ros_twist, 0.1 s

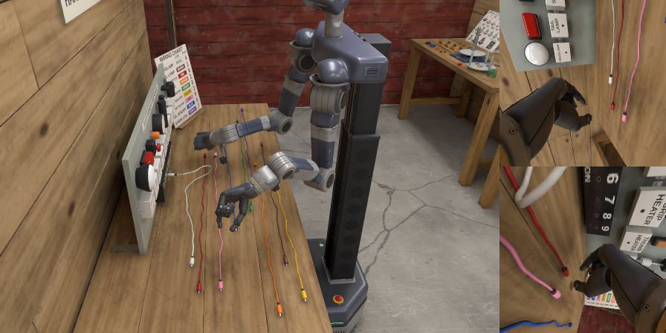R 516 -179 866, 0 -77 -64, 100 1 0, 12, tips 15 27 125, 15 66 126, 6 44 74, -10 40 66, -21 40 59. L 420 491 973, 33 69 -65, -90 43 0, 13, tips 15 -27 124, 15 -66 125, 6 -44 74, -10 -40 66, -21 -39 60. Base. Camera 408 1407 1733, -5 -85 -52, -100 6 0

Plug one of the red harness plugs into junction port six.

right_twist: {linear: {x: 0.001, y: 0.001, z: -0.076}, angular: {x: 0.00, y: 0.00, z: 0.00}}
right_gripper: {position: 0.012}
right_thumb: {thumb_x: 0.000, thumb_y: 0.000, thumb_z: 0.000}
right_index: {index_x: 0.000, index_y: 0.000, index_z: 0.000}
right_middle: {middle_x: 0.000, middle_y: 0.000, middle_z: 0.000}
right_ring: {ring_x: 0.000, ring_y: 0.000, ring_z: 0.000}
right_little: {little_x: 0.000, little_y: 0.000, little_z: 0.000}
left_twist: {linear: {x: 0.000, y: 0.000, z: 0.000}, angular: {x: 0.00, y: 0.00, z: 0.00}}
left_gripper: {position: 0.013}
left_thumb: {thumb_x: 0.000, thumb_y: 0.000, thumb_z: 0.000}
left_index: {index_x: 0.000, index_y: 0.000, index_z: 0.000}
left_middle: {middle_x: 0.000, middle_y: 0.000, middle_z: 0.000}
left_ring: {ring_x: 0.000, ring_y: 0.000, ring_z: 0.000}
left_little: {little_x: 0.000, little_y: 0.000, little_z: 0.000}
cmd_vel: {linear: {x: 0.000, y: 0.000}, angular: {z: 0.00}}
